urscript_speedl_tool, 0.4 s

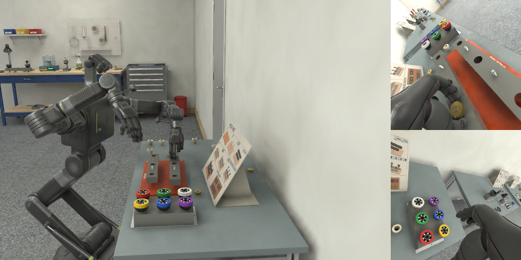R -256 385 1346, 0 100 1, 72 0 -70, 96, tips 15 -12 123, 21 106 124, 4 106 125, -13 107 122, -28 104 102. L -119 616 1766, 0 100 1, 0 -1 100, 37, tips 15 -21 124, 23 -73 125, 6 -72 125, -10 -41 63, -22 -40 56. Base. Camera 706, 0 26 97, 100 1 0

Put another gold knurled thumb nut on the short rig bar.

speedl(in_tool([0.000, 0.000, 0.000, 0.00, 0.00, 0.00]), a=5) # right
rq_move(0) # right
set_thumb([0.000, 0.000, 0.000]) # right
set_index([0.000, 0.000, 0.000]) # right
set_middle([0.000, 0.000, 0.000]) # right
set_ring([0.000, 0.000, 0.000]) # right
set_little([0.000, 0.000, 0.000]) # right
speedl(in_tool([-0.004, 0.000, -0.013, 0.01, -0.01, -0.01]), a=5) # left
rq_move(159) # left
set_thumb([0.000, 0.000, 0.000]) # left
set_index([0.000, 0.000, 0.000]) # left
set_middle([0.000, 0.000, 0.000]) # left
set_ring([0.000, 0.002, 0.006]) # left
set_little([0.000, 0.000, 0.005]) # left
set_base([0.000, 0.000, 0.000])
